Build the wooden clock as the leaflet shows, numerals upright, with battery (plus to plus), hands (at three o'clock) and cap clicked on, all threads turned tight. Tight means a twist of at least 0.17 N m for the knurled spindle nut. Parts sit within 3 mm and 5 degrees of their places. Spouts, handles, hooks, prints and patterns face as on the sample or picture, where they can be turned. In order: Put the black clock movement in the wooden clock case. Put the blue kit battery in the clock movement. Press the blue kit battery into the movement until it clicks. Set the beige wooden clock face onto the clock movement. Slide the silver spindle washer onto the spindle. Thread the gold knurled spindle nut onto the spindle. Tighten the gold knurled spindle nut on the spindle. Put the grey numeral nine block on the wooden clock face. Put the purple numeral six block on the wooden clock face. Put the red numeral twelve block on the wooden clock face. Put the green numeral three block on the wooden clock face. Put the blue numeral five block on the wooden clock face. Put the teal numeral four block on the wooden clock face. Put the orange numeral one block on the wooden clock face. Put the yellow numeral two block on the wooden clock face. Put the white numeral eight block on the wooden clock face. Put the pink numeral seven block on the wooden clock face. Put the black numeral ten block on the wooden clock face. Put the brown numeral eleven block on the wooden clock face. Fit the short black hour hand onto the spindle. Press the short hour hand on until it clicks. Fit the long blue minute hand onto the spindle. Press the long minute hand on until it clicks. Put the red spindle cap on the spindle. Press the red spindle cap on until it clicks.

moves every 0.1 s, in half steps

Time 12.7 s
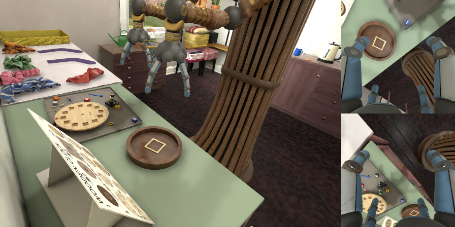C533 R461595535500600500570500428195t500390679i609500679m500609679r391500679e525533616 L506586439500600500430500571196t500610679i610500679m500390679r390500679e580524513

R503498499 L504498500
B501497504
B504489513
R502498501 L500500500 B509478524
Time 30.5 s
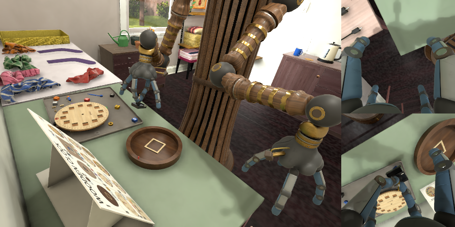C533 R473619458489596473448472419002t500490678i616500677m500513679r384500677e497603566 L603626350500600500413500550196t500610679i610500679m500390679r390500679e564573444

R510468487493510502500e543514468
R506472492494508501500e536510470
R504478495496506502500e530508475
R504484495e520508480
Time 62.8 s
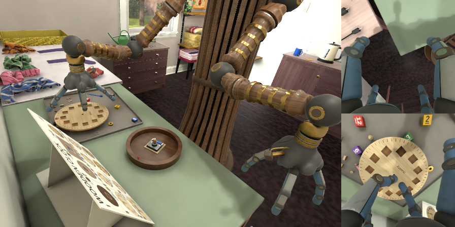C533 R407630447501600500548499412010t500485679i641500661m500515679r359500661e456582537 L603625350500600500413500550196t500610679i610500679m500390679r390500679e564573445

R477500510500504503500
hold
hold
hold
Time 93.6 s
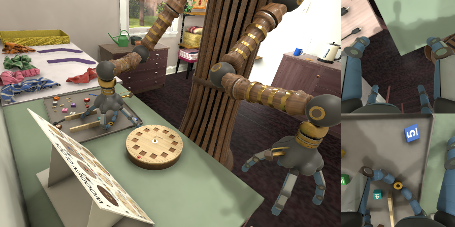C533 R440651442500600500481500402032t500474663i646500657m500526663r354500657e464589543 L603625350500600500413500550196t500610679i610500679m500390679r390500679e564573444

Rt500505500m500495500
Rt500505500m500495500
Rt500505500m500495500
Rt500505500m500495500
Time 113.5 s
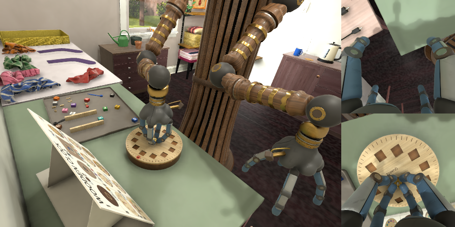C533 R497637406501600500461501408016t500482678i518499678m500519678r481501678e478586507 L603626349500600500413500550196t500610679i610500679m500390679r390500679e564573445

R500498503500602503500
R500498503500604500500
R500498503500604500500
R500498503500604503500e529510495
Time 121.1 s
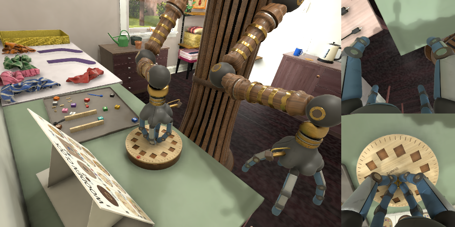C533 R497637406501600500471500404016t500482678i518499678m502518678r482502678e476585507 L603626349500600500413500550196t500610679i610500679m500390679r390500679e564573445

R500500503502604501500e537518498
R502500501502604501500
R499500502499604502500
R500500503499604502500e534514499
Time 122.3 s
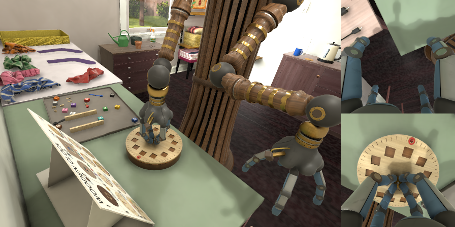C533 R497637406501600500454500589016t500482678i518498678m502518678r482502679e498594507 L603626349500600500413500550196t500610679i610500679m500390679r390500679e564573445

R502500501500574500500
R500500500500548500500
hold
R500500503499502502500
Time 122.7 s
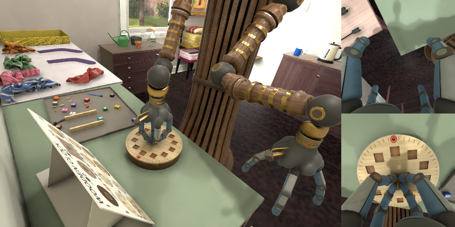C533 R497637406501600500482500598016t500482678i518498678m502518678r482502679e500594507 L603626349500600500413500550196t500610679i610500679m500390679r390500679e564573445

hold
Rt501509495i487504493
R500498500t500504498i494502497m499494497r507499497
R500496500500498500500t500499500i500499500m500501500r500500501
R502496501500482500500i501500500r499500500
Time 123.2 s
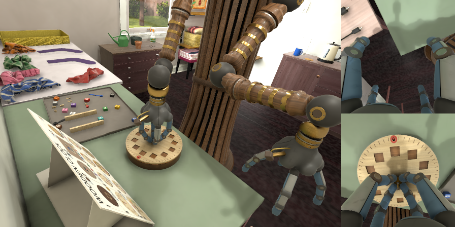C533 R497637406500600500482500598018t500481678i518498679m502519679r481502679e500594507 L603626349500600500413500550196t500610679i610500679m500390679r390500679e564573445

R500498503500456500500t500498500i501500500m500501500r498500500
R499498502500432500500t500498499i502500499m500501499r498500499
R500498500500414500500t500497499i503500499m500503499r497501499
R502498501500404500500t500495500i506500499m500506499r495500499e470490497
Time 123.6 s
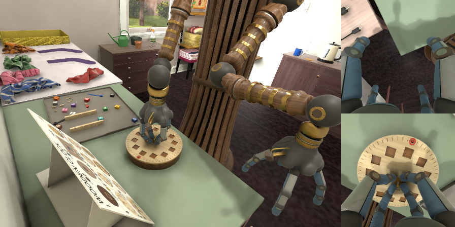C533 R497637406500600500438500578023t500478678i521499678m501521678r478501679e498594507 L603626349500600500413500550196t500610679i610500679m500390679r390500679e564573445

R500498503500400500500t500496501i505501500m499505500r495499500
R498498503498398499500i503501501m499503501r497499501
R500498503498398499500e467488497
R502498501500398500500r500499500
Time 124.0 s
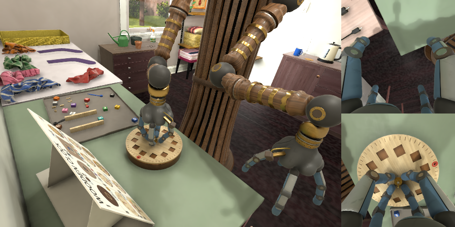C533 R497637406500600500401500511032t500474679i526499679m500526679r474501679e491592507 L603626349500600500413500550196t500610679i610500679m500390679r390500679e564573445

R499498502500398500500
R500498503501398498500e462482493
R499496502501398498500
R499498502500408500500
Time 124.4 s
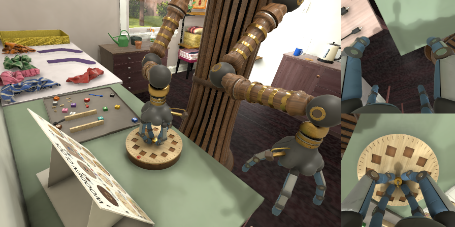C533 R497637406499600500423500436032t500474679i526500679m500526679r474500679e483589507 L603626349500600500413500550196t500610679i610500679m500390679r390500679e564573445

R502498501498424499500
R503498502501450498500e475486493
R499498502501478498500
hold
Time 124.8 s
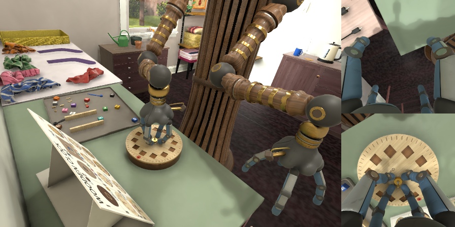C533 R497637406500600500454500411032t500474679i526500679m500526679r474500679e478587507 L603626349500600500413500550196t500610679i610500679m500390679r390500679e564573445

hold
hold
R500500503t500505500i495500500m500495500r505500500
R500502503
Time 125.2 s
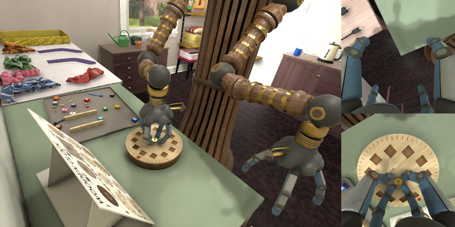C533 R497637406500600500454500411027t500477679i524500679m500524679r476500679e478587507 L603626349500600500413500550196t500610679i610500679m500390679r390500679e564573445

Rt500505500i494500500m500495500r505500500
Rt500505500i494500500m500495500r505500500
Rt500505500i494500500m500495500r505500500
R500502503499504502500t500500499i500500499m500494500r505500500
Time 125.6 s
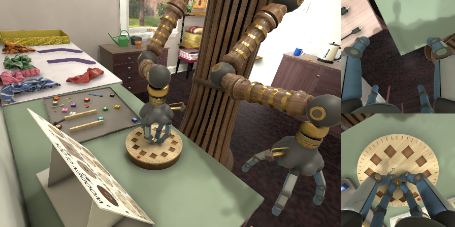C533 R497637406500600500454500411019t500481680i519500680m500519680r481500680e478587507 L603626349500600500413500550196t500610679i610500679m500390679r390500679e564573444

R500504503499524502500t500504497i493500496m500494496r506500496
R500508503500548500500t500512493i482500490m500484490r516500490
R502508501501572498500t500520489i472501483m498475483r525500483
R502506501502592501500t500520488i470502481m497473482r527499482e532510495
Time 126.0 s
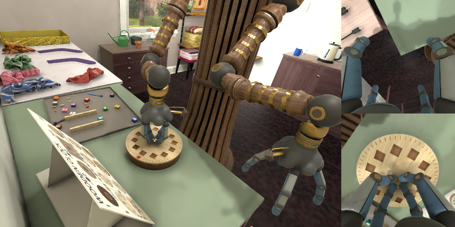C533 R497637406501600500421500439015t500482678i518498678m502517678r483501678e483589507 L603625350500600500413500550196t500610679i610500679m500390679r390500679e564573444

R502506501502602501500
R500506503500604500500i472503482r526498483
R500506503500604500500t500519489r526497483e531510499
R500506503502602501500
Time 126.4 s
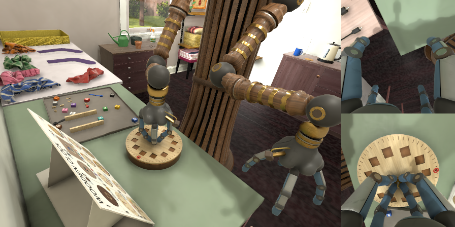C533 R497637406501600500401501513015t500482678i518498678m502517678r483502678e490592507 L603626349500600500413500550196t500610679i610500679m500390679r390500679e564573445

R500506503500572503500
R502506501499530502500
R499506502500508500500i472506482m494474483r525494484
hold
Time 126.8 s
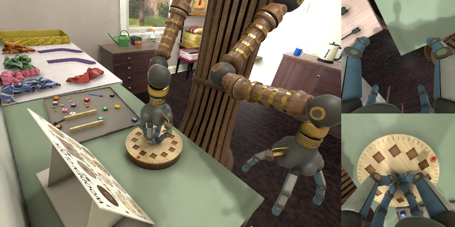C533 R497637406500600500406500534015t500482678i518497678m504517678r484503677e493592507 L603626350500600500413500550196t500610679i610500679m500390679r390500679e564573445

Ri472507482m493474483r525492484
R499506502500534500500
R499506502500576500500
R500506503500598500500e521506496
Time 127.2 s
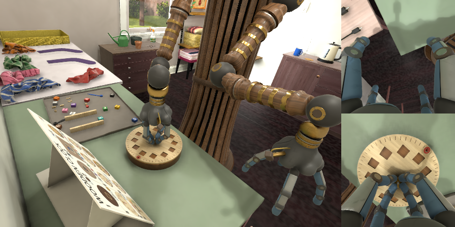C533 R497637406501600500425501566015t500482678i518498678m502517678r483502677e496593507 L603626349500600500413500550196t500610679i610500679m500390679r390500679e564573445

R500506503502604501500
R499506502502582501500t501519489i472507482m493474483r525492484
R499506502499540502500
Rt501519489i472509482m491473483r525490484
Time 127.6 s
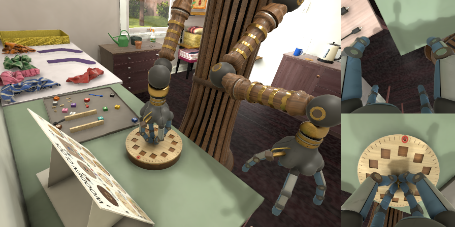C533 R497637406500600500461501592014t500483678i518497678m504517678r484503677e499594507 L603626349500600500413500550196t500610679i610500679m500390679r390500679e564573444

R499506502500504500500
Rt501519489i472510482m490473483r525489484
R498502503t500510495i485504492m496486492r513496493
R498492503500502500500t500499500i500499500m500499500r501500500
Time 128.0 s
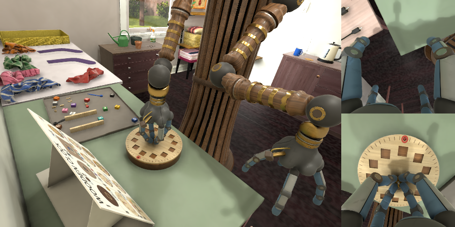C533 R497637406500600500461500592015t500482678i518497679m504517678r483503678e499594507 L603626349500600500413500550196t500610679i610500679m500390679r390500679e564573444

R499488502500488500500t500499500i501500500m500501500r499500500
R499490502500466500500t500499499i501500499m500501499r498500499
R500494503500442500500t500498499i502500499m500502499r498500499
R500498503500420500500t500494500i507501500m499507500r493499500e472490496
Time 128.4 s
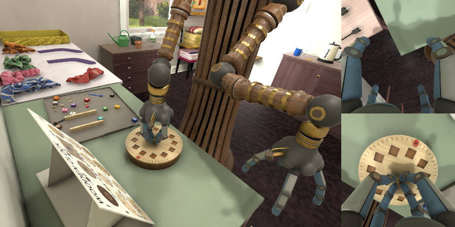C533 R497635406500600500432500574019t500480678i520497678m504519677r481503677e498594507 L603626349500600500413500550196t500610679i610500679m500390679r390500679e564573445

R499498502500410500500t500494501i506502501m498507501r493498501
R499500502500408500500m497505501r494498502
R500500503500406500500i502502501e470488497
R500498503500406500500i501501500
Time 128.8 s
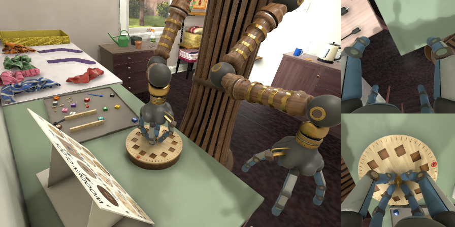C533 R497635406499600500401499510030t500475679i525499679m501525678r475501679e491592507 L603626349500600500413500550196t500610679i610500679m500390679r390500679e564573445

R500498503500406500500t500499500r499499500
R500498503500406497500
R499498502500406497500e461482495
R499502502500406500500
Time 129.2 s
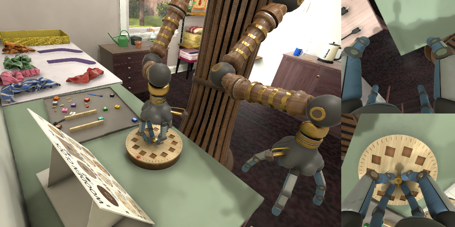C533 R497636406500600500420500441031t500474679i525500679m501525678r474500679e484589507 L603626349500600500413500550196t500610679i610500679m500390679r390500679e564573445

R500504503500416500500
R502504501500432500500
R500502503500454500500
R500500503500480500500
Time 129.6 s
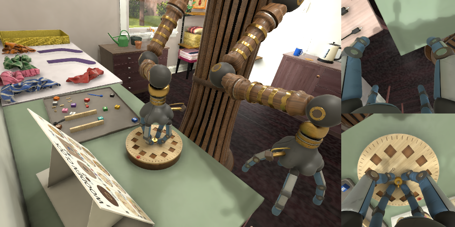C533 R497637406499600500454500411031t500474679i525500679m501525678r474500679e479587507 L603626349500600500413500550196t500610679i610500679m500390679r390500679e564573445

Re491492493
hold
hold
hold
R500500500t500504500i495500500m499496500r505500500
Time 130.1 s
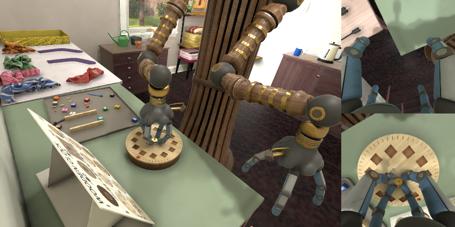C533 R497637406500600500454500411030t500474679i525500679m501525678r474500679e478586507 L603626349500600500413500550196t500610679i610500679m500390679r390500679e564573445

R500502500
R500500503t500504500m499496500r505500500
Rt500504500i495500500m500496500r505500500
Rt500504500i498500500m500496500r505500500
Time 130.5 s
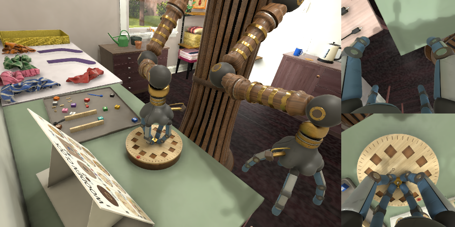C533 R497637406500600500454500411021t500479679i521500679m500521679r480500679e478586507 L603626349500600500413500550196t500610679i610500679m500390679r390500679e564573445

R500500503500504500500t500505500i501500500m501500500r502500500
R500504503500522500500t500506496i489500494m500490494r510500494
R502508501500546500500t500513491i478500487m500479487r520500487
R502506501500574500500t500518488i469500481m499471482r527499482
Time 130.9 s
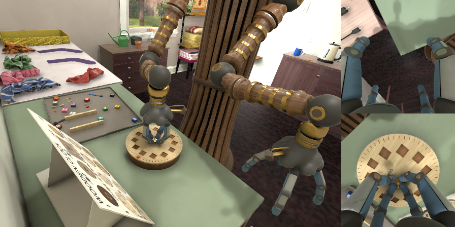C533 R497637406500600500433500426016t500482677i519498678m501518677r482501678e481588507 L603625350500600500413500550196t500610679i610500679m500390679r390500679e564573445

R502504501500594500500i472502482m499474483
R502504501500602500500i473504483m496475484r525497484e532512497
R502504501500602500500i474508483m493476485r524494485
R500504500499604502500i474511484m489477486r522490486
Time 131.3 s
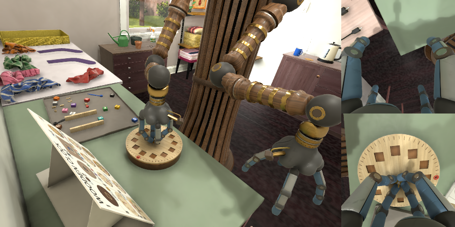C533 R497637406501600500400501493011t500484676i515492676m508515676r486508676e488591507 L603625350500600500413500550196t500610679i610500679m500390679r390500679e564573445

R498506499500604503500t500513492i479514487m486481488r515486490
R500508503502572501500t500507497i486508492m491486492r514491492e517506498
R501510506500530500500t500505497m492487492r515490490
Rt500506497i486506492m492486492r516489490
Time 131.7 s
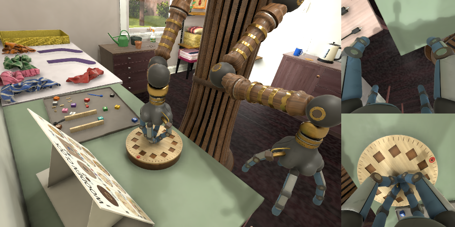C533 R497636406501600499406501534005t500487674i513494675m508512675r487511676e492592507 L603626349500600500413500550196t500610679i610500679m500390679r390500679e564573444

Rt500507496i484506491m492485491r517489490
Rt500508495i483504490m496485490r517495489
R502504504t500505497i487504492m496489492r513495491
R502496504502500501500t500497501i499504499m496500499r502495498
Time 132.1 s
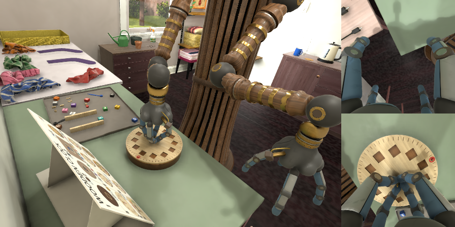C533 R497636406501600500406501534005t500487674i513493675m509512674r488511675e493593507 L603626349500600500413500550196t500610679i610500679m500390679r390500679e564573444

R502492504502484501500t500489504i510504503m496511503r490495503
R503492502502462501500t500488504i512504504m496514505r486495504
R502496501500440500500i511504504m494513505r485495505
R500498503500422500500m495506502r493493502e471486495
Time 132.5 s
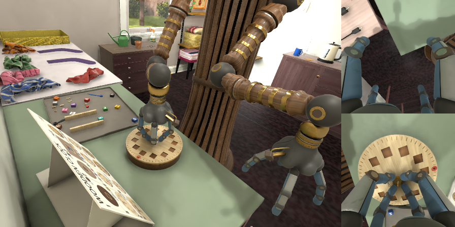C533 R497635406500600500400500499030t500475679i524499679m502525679r474505679e491592507 L603625349500600500413500550196t500610679i610500679m500390679r390500679e564573445

R500498503500414500500r498494501
R499498502500412500500
R499500502500412500500e467482494
R500504503501414498500
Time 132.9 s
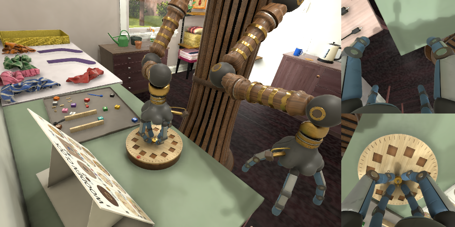C533 R497636406499600500423500436031t500475679i526500679m500525679r474500679e484589507 L603626349500600500413500550196t500610679i610500679m500390679r390500679e564573445

R500504503501424498500
R502504501498438499500
R499502502498462499500
R500500503500486500500
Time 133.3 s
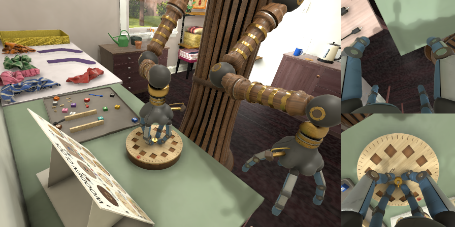C533 R497637406500600500454500411031t500475679i526500679m500525679r474500679e479587507 L603626349500600500413500550196t500610679i610500679m500390679r390500679e564573445

hold
R502498501
Rt500501500i498500500m500499500r502500500
R500500503t500505500i494500500m500495500r506500500
R500502503
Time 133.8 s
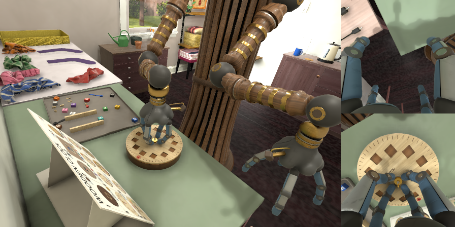C533 R497637406500600500454500411028t500476679i524500679m500524679r476500679e479587507 L603626349500600500413500550196t500610679i610500679m500390679r390500679e564573445

Rt500505500i494500499m500495500r506500499
Rt500505500i499500499m500495500r506500499
Rt500499500m500495500r506500500
Rt500502498i496500498m500497498r503500498
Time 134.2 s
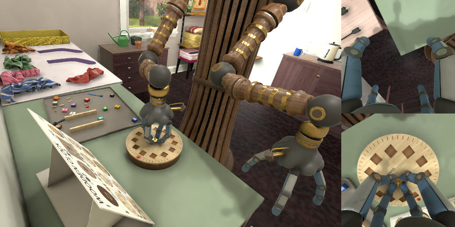C533 R497637406500600500454500411020t500480680i522500679m500520680r481500680e479587507 L603626349500600500413500550196t500610679i610500679m500390679r390500679e564573445

R500506503500516500500t500510494i483500492m500486492r513500492e499498494
R502508501500540500500t500518490i473500485m499477485r522500485
R500506503500566500500t500520488i470500481m499473482r527500482
R500506503500588500500t500519489i472501482m499474483r526499483
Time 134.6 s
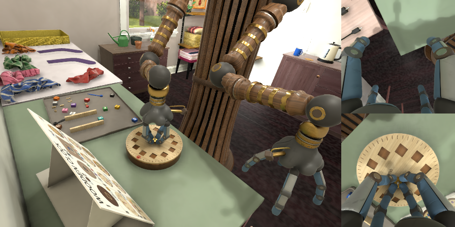C533 R497637406500600500430500428016t500482678i519498678m502517677r483502677e482588507 L603626350500600500413500550196t500610679i610500679m500390679r390500679e564573445

R502506501500600500500i472503483m497475484r525497484e532514497
R502506501500604500500i472506483m494476485r523494485
R500506500502604501500i473509483m491476485r522490486
R498506499502604501500i474513483m487477485r518487488
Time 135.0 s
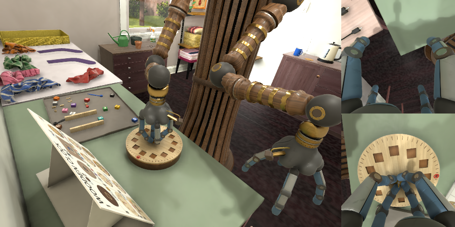C533 R497637406501600500400501497011t500484677i515492676m509514676r487509675e490591507 L603625350500600500413500550196t500610679i610500679m500390679r390500679e564573444

R499508502500584503500t501512493i484516490m485484490r515483491
R499508504500544503500t500505498i488509493m491487493r513489493
Rt500505498i487508493m491487492r514489491
Rt500506497i486507492m491486491r516489490
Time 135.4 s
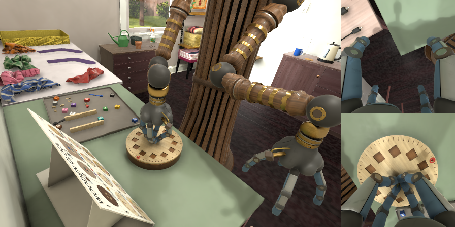C533 R497636406500600500406500534005t500488674i513493675m509513675r486511676e493592507 L603626349500600500413500550196t500610679i610500679m500390679r390500679e564573444

hold
R499508504t500505497i487504492m493487491r515492491
R499502504t500497500i497504497m493497496r504492496e492496497
R501498506t500487503i511504502m493511501r491492501e492496497
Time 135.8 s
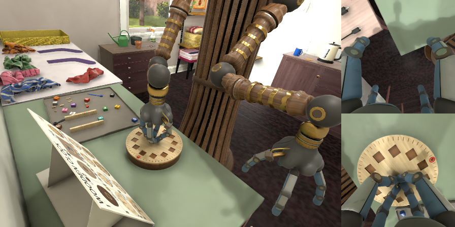C533 R496636406500600500406500534006t500486674i514494675m507512674r486510675e493592507 L603626349500600500413500550196t500610679i610500679m500390679r390500679e564573444

R502494504t500483504i516504504m493517504r484493503
R503488502500502500500t500483505i515504504m495518505r483493504
R500484503t500491503i509503503m497510504r489495503
R500480503t500498501m498504501r496497501
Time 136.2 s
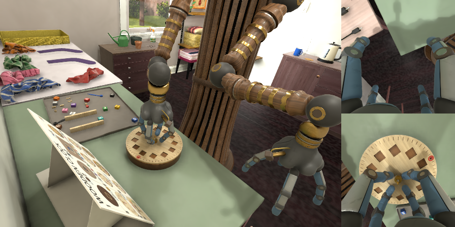C533 R497634406500600500406500535041t500469679i529499679m500530679r470501679e492592507 L603626349500600500413500550196t500610679i610500679m500390679r390500679e564573445

R499476502t500501500
R499480502
R500490503
R502496501
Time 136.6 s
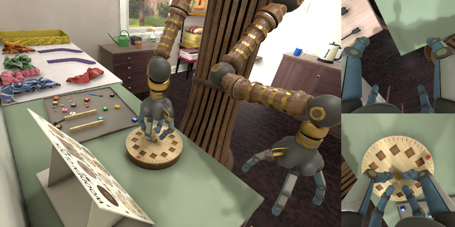C533 R497631406500600500406500535040t500470679i530500679m500530678r470500679e492592506 L603626349500600500413500550196t500610679i610500679m500390679r390500679e564573445

hold
hold
Rt500497501i505500502m500503501r496500502
Rt500480506i525500507m500520506r477500508
Rt500455507i569500504m500548507r435500505
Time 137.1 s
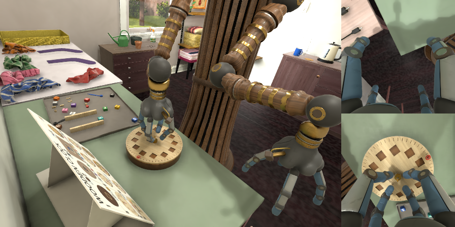C533 R497631406500600500406500535051t500464681i537500682m500535680r464500682e492591505 L603626349500600500413500550196t500610679i610500679m500390679r390500679e564573445

Rt500440502i595500487m500567501r410500490
Rt500444495i586500474m500560495r416500477
Rt500464493i552500474m500537493
Rt500481495r477500486
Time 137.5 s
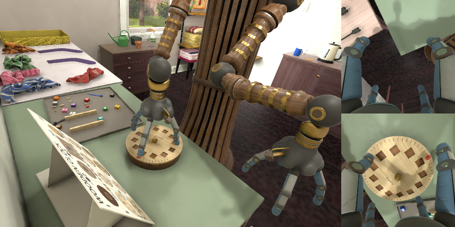C533 R497631406500600500406500535188t500396681i636500666m500605681r368500668e492591505 L603626349500600500413500550196t500610679i610500679m500390679r390500679e564573445

Rt500492497i510500492r488500491
Rr491500492
Rt500500499
R498496503t500511500m500496499
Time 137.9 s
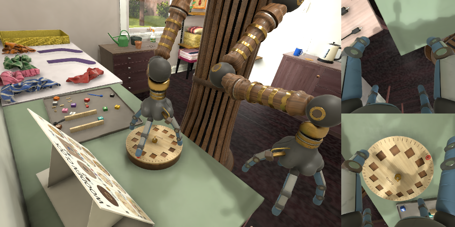C533 R497631406500600500406500535195t500389678i646500658m500609680r356500659e492591505 L603626349500600500413500550196t500610679i610500679m500390679r390500679e564573445

R492488507500498500500t500514500m500490499
R479480514500496500500t500512500m500490499
R460476522500494500500t500508500m500489500e477496510
R448476528500494500500t500505500m500488500e449488516
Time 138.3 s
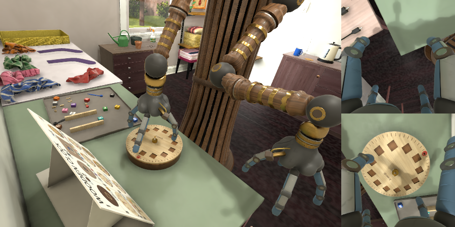C533 R492627409500600500405500533173t500404679i646500658m500597679r354500657e490591507 L603626349500600500413500550196t500610679i610500679m500390679r390500679e564573445

R428480537500492500500t500504500m500488500e431486530
R401490552500488500500t500505500m500489500e433490544
R385496560501484498500t500507500m500488500e444494553
R381498562501484498500t500508500m500488500e453494550
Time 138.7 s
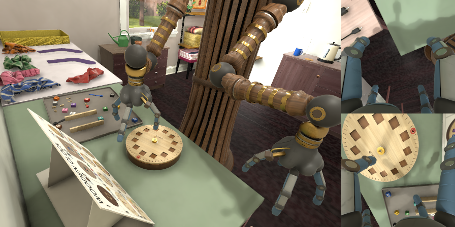C533 R471625419500600500403500523152t500411679i646500658m500583679r354500657e476590517 L603626349500600500413500550196t500610679i610500679m500390679r390500679e564573444

R381498562500484500500t500508500m500488500e459494546
R381500562502484501500t500508500m500488500e461492543
R384500561502484501500t500508500m500488500e460488538
R384498561502486501500t500508500m500488500e459486536
